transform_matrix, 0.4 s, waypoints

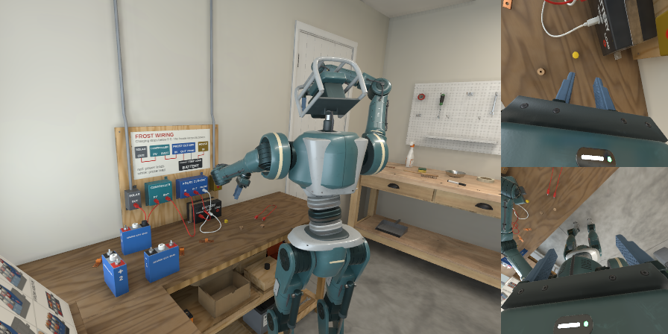R 337 -103 638, 0 0 -100, 0 -100 0, 110. L 522 255 146, 2 36 -93, 100 -7 -1, 36. Base. Camera -898 559 654, 94 -26 -22, -26 -97 3
right matrix: 1.000 0.000 0.001 0.337 0.000 -1.000 0.000 -0.103 0.001 0.000 -1.000 0.638; gripper: 0.110
left matrix: 0.064 0.998 0.015 0.522 0.930 -0.065 0.362 0.255 0.362 -0.009 -0.932 0.146; gripper: 0.036
base: 0.000 0.000 0.000

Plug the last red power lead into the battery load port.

right matrix: 1.000 0.000 0.000 0.337 0.000 -1.000 0.001 -0.103 0.000 -0.001 -1.000 0.638
left matrix: -0.396 0.904 -0.159 0.521 0.843 0.427 0.328 0.157 0.364 -0.004 -0.931 0.097
